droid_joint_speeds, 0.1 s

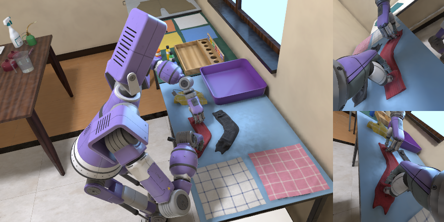R joints 59 31 -71 126 28 -68 20, 331 48 779, 0 0 -100, 49 87 0, 7, tips 15 36 124, 21 58 125, 4 58 125, -12 58 122. L joints 35 78 -38 116 95 -39 -53, 363 257 779, 4 -1 -100, -35 94 -2, 5, tips 15 -38 123, 21 -57 125, 4 -58 125, -12 -57 122. Torso joints 405. Base. Camera 302 -881 1876, -6 75 -66, 99 -3 -13

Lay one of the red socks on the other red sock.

[0.00, 0.00, 0.00, 0.00, 0.00, 0.00, 0.00, 0.81, 0.007, -0.046, -0.007, -0.009, 0.053, -0.012, 0.001, 0.059, -0.007, 0.000, 0.032, 0.000, -0.03, 0.04, 0.01, 0.00, 0.05, 0.02, -0.05, 0.82, 0.000, 0.034, 0.005, 0.001, -0.038, -0.001, 0.000, -0.026, -0.004, 0.000, -0.028, -0.001, 0.000, 0.000, 0.000, 0.00]
